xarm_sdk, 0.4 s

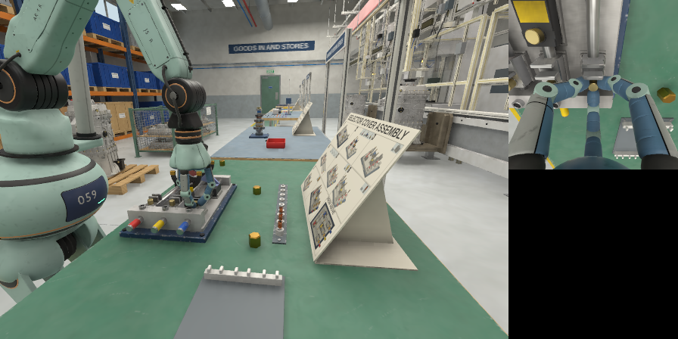R 416 -39 872, -1 -1 -100, 86 -50 0, 11, tips 0 -15 146, 13 8 146, -9 6 146. Base. Camera 646 -556 1120, -14 95 -29, 99 14 -2
arm.set_servo_cartesian([416.5, -39.4, 872.3, -179.9, 0.5, 59.8])
arm.set_gripper_position(66)
arm.move_thumb(0.0, -14.9, 145.7)
arm.move_index(12.8, 7.6, 146.5)
arm.move_middle(-9.1, 5.6, 145.9)
base.move(0.0, 0.0, 0.0)

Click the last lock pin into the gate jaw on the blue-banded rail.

arm.set_servo_cartesian([416.3, -38.4, 875.6, -179.8, 0.5, 59.8])
arm.set_gripper_position(72)
arm.move_thumb(0.0, -15.1, 145.4)
arm.move_index(13.1, 7.4, 146.0)
arm.move_middle(-10.0, 6.0, 145.7)
base.move(0.0, 0.1, 0.0)
